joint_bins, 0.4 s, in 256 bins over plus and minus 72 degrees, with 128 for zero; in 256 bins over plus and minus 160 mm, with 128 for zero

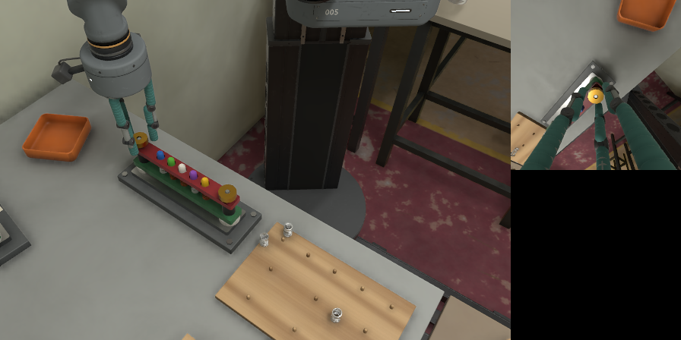R joints 27 40 40 113 -8 32 147, 337 -392 111, 0 1 -100, -68 -73 -1, 39. Torso joints 841. Base. Camera 940 -192 737, -64 2 -77, 3 100 0

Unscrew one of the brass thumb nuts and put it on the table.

124 134 129 126 129 129 160 42 128 128 128 128
